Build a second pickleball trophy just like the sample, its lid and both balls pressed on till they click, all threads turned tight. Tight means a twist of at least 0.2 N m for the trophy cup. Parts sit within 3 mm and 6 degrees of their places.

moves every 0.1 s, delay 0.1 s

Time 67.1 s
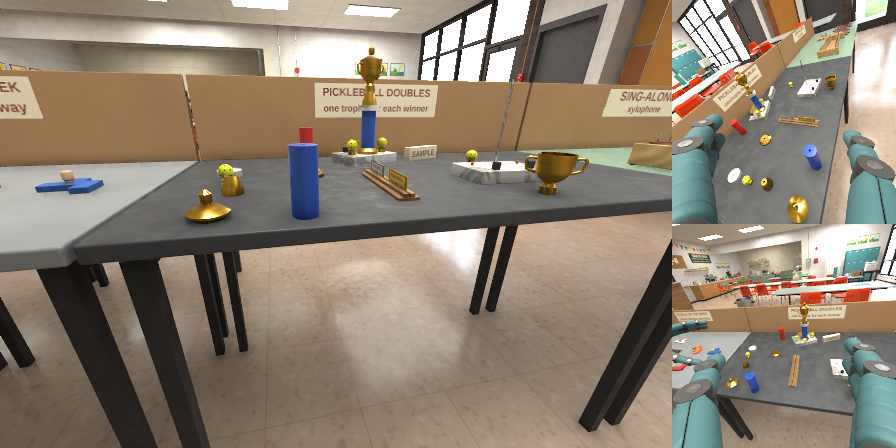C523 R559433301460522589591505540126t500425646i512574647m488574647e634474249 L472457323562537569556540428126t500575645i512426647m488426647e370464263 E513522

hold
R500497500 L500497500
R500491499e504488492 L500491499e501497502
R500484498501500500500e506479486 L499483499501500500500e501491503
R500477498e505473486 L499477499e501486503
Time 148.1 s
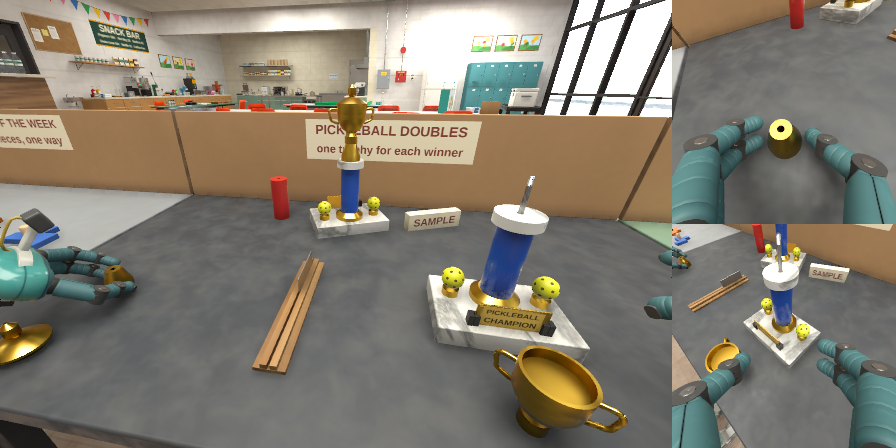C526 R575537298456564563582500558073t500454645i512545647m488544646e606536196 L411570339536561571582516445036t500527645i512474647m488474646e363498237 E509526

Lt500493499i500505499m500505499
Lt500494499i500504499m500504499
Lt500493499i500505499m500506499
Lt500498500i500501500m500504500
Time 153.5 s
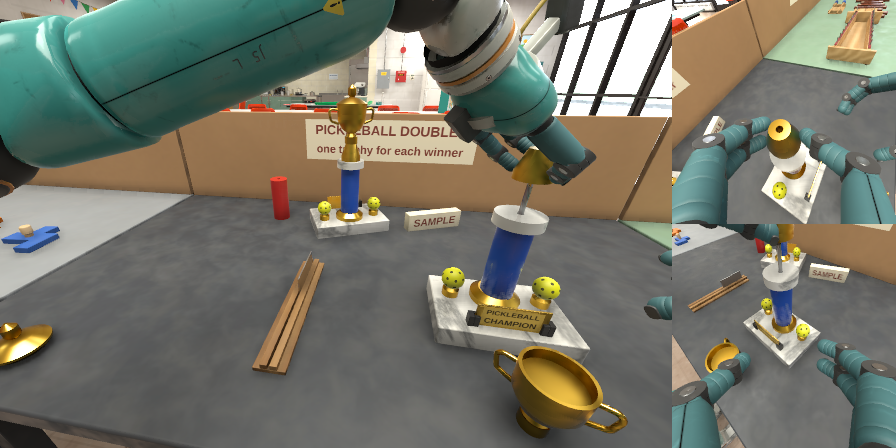C526 R575537298456564563582500558073t500454645i512545647m488544646e606537196 L555519323572561532527518405032t500525645i512478646m488474647e441505292 E509526

hold
hold
L500504500
L500509500
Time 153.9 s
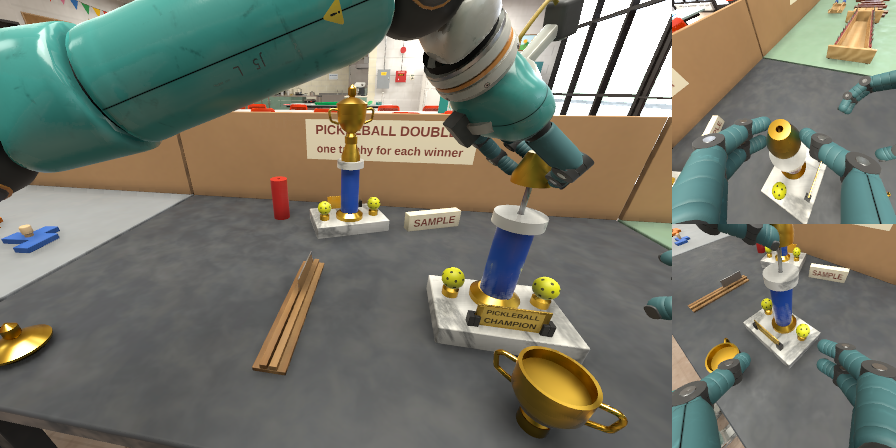C526 R575537298456564563582500558073t500454645i512545647m488544646e606537196 L555520323572561532527518405032t500525645i512478646m488474647e441506292 E509526

L500516500
L500519500
L500518500
L500513500t500497500m500504499
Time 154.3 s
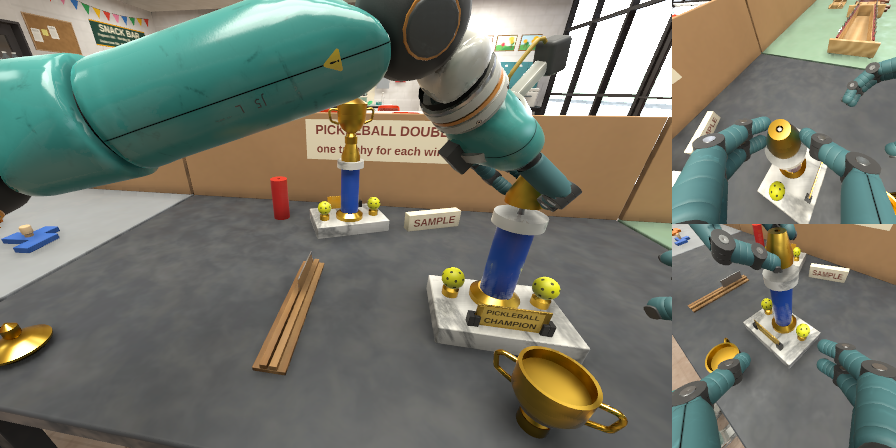C526 R575537298456564563582500558073t500454645i512545647m488544646e606537196 L555528323572561532527518405032t500525645i512478646m488474647e441509290 E509526

L500507500t500499500m500501500
Lt500501500i500499500m500499500
Lt500502500i500498500m500498500
Lt500504500i500496500m500497500
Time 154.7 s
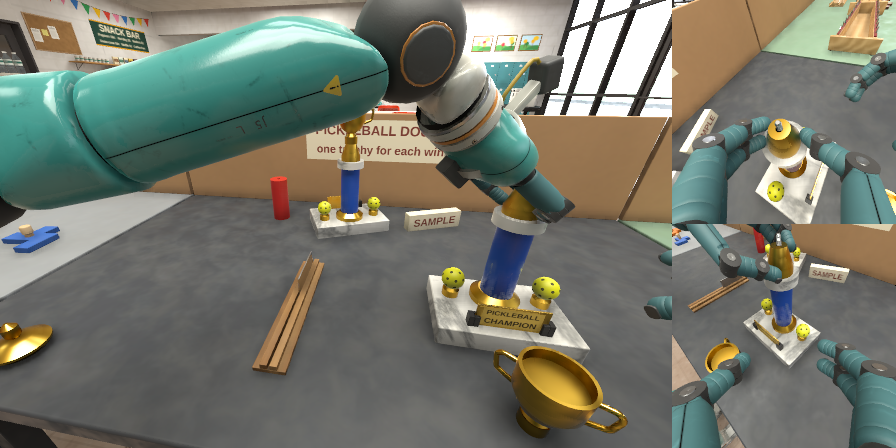C526 R575537298456564563582500558073t500454645i512545647m488544646e606537196 L555530323572561532527518405035t500527645i512477646m488472647e440510290 E509526

Lt500505500i500495500m500496500
Li500494500
Li500495500m500498500
hold
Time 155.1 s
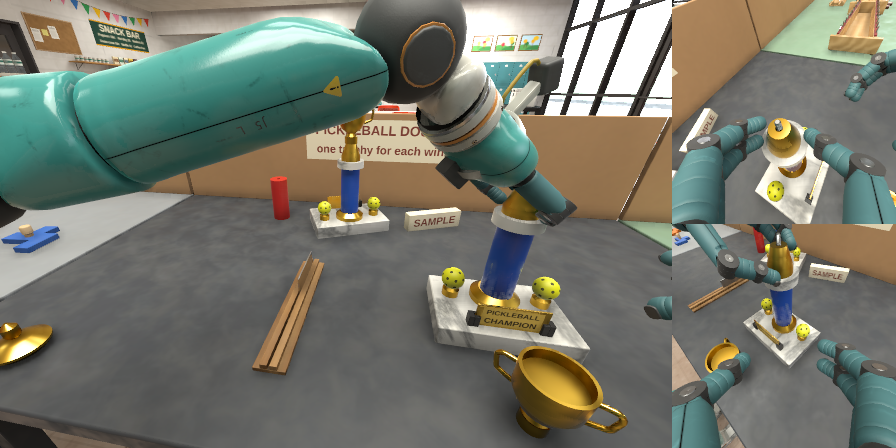C526 R575537298456564563582500558073t500454645i512545647m488544646e606537196 L555530323572561532527518405044t500531645i512471646m488469647e440510290 E509526

Lt500501500i500498500
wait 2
R497500499498500498500 L496495498
R493501498495500496500 L490490496t500496500i500504500m500504500e492501500
R488502497491499494500 L479484493499500500500m500505500
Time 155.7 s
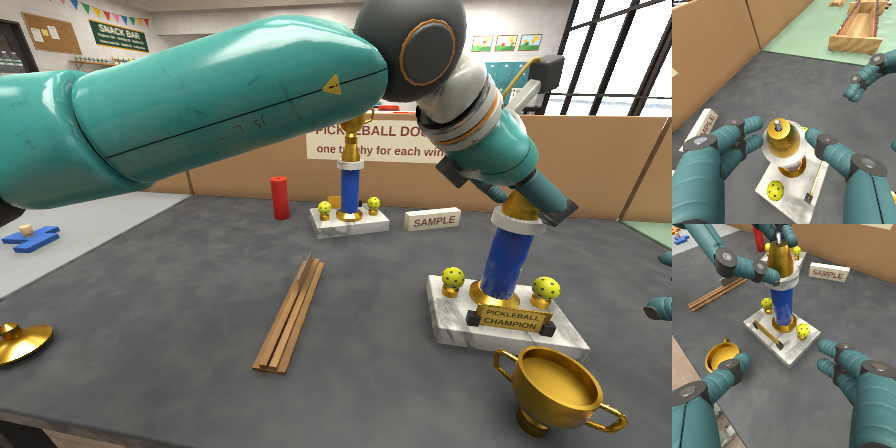C526 R574538297457566561582499558073t500454645i512545647m488544646e607536197 L554528322572561532527518405045t500532645i512470646m488469647e439510290 E509526

R483503496488498492500 L469483491498499500500t500495500i500504500m500505500
R481503496487498490500 L462493495497497499500t500495500i500504500m500505500
R480504495486498489500 L458508501494495499500t500499500i500500501m500501500
R480503495486498489500 L457517505493495499500t500496499i500503500m500503499
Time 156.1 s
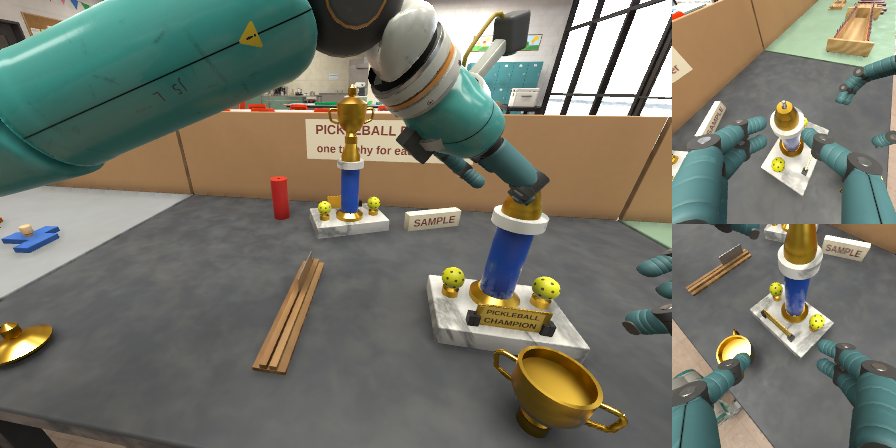C526 R565540295467583544580499560073t500454645i512545647m488544646e610532211 L537525320571562532532513406034t500526645i512474646m488475647e424511288 E509526

R480503495486498489500e501486542 L458520507493495498500t500498500m500502500
R479504495486498489500e502482543 L461520506493495499500
R479504495486498489500e501479544 L466517505494495499500t500495499i500504499m500504499
R480504495486499489500e497478543 L476512504496497499500t500499500i500501500m500501500
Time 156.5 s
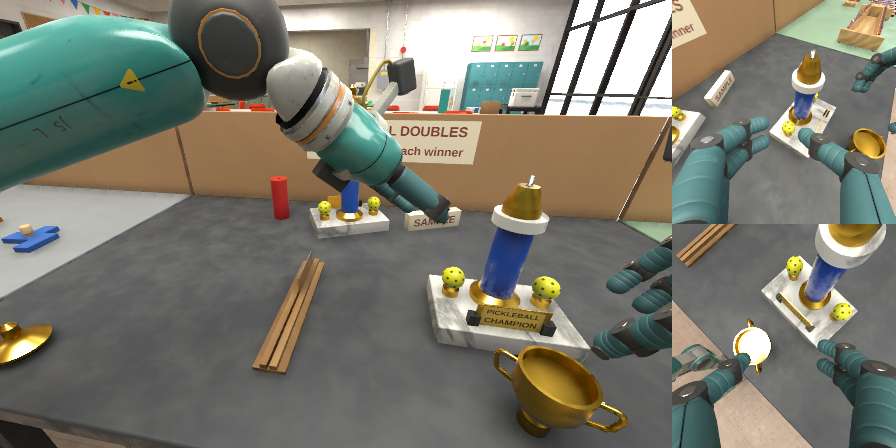C526 R556542292482595525578499562073t500454645i512545647m488544646e611524229 L520533323570564532539502408029t500523645i512477646m488477646e409514282 E509526

R480504496486499490500e491480542 L486507503497498500500t500501500
R481503496486498491500e488481538 L494503501499499500500m500499501
R483504496488498491500e488483533 Lt500502501
R488502497492499493500e491486524 L500500500
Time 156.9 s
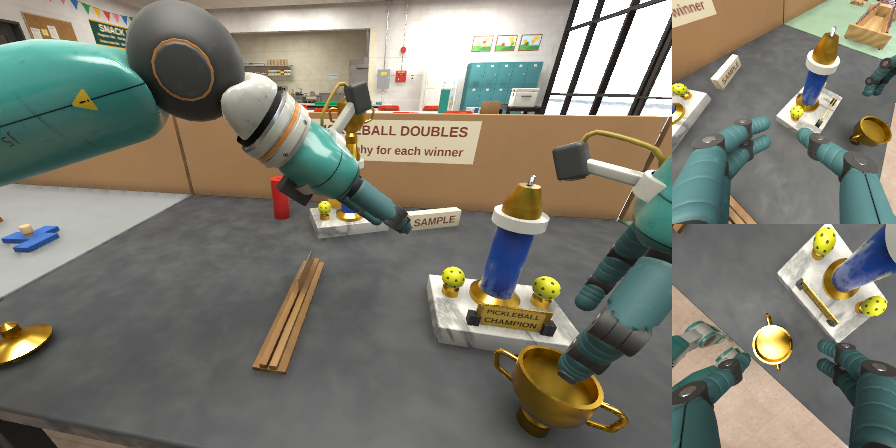C526 R549543290495600507577500564073t500454645i512545647m488544646e606516246 L516535323570564531541500409029t500524645i512477646m488478647e406514280 E509526

R493502498495499496500e494492514
R496500499497499499500e497496507
hold
R500500500
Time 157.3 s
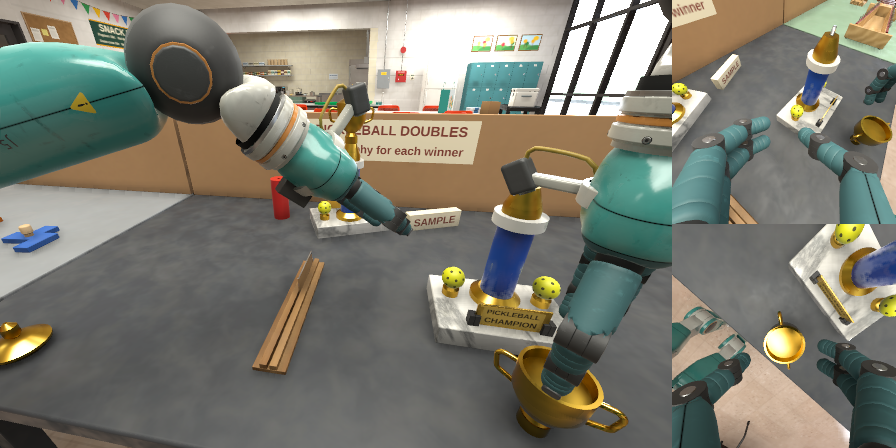C526 R547544289500600500576500565073t500454645i512545647m488544646e604513250 L516535323570564531541500409030t500524646i512477646m488477647e406514280 E509526

hold
hold
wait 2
R500502500500498500500e502497500
R500505500500496500500e505493500
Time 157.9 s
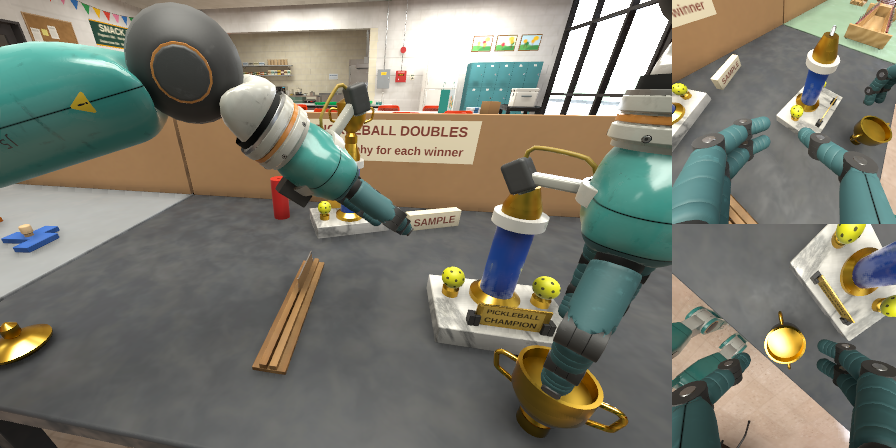C526 R547544289500600500575500566073t500454645i512545647m488544646e605513250 L516535323570564531541500409030t500524646i512477646m488477647e406514280 E509526

R501510501500494500500e508490500
R502514501500492500500e510489500
R501517501500494500500e509490499
R500518501t500505500i500496500m500495500e507492499
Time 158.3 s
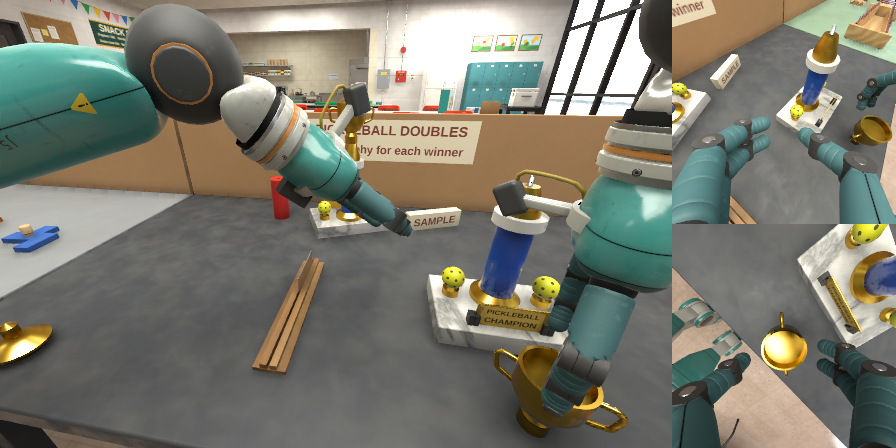C526 R547551289500600500569500573073t500454645i512545647m488544646e608509250 L516535323570564531541500409030t500524646i512477646m488477647e406514280 E509526

R500516500t500512500i500488500m500488500e505494499
R500513499t500512500m500488500e504497499
R500506500t500511500i500489500m500489500
Rt500506499i500496499m500495499
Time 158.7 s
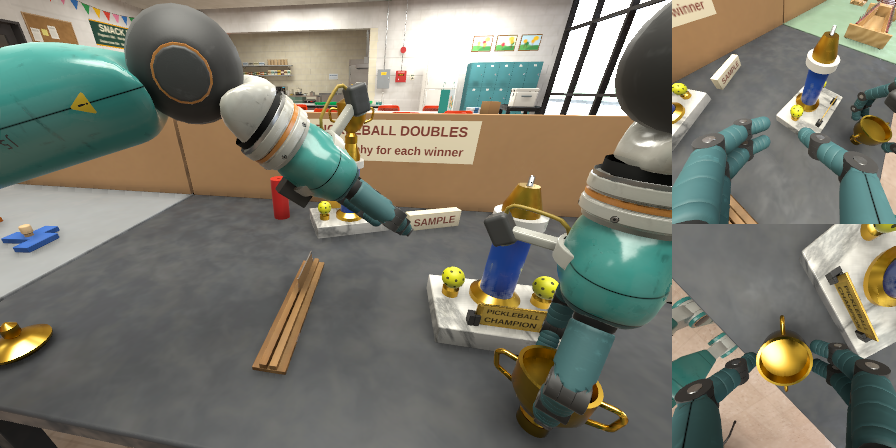C526 R547555289500600500569500573053t500464645i512534647m488534646e610507250 L516535323570564531541500409030t500524646i512477646m488477647e406514280 E509526

Rt500514497i500490498m500490498
Rt500523493i500484496m500483496
Rt500524493i500483496m500482496
Rt500525493i500481496m500480496
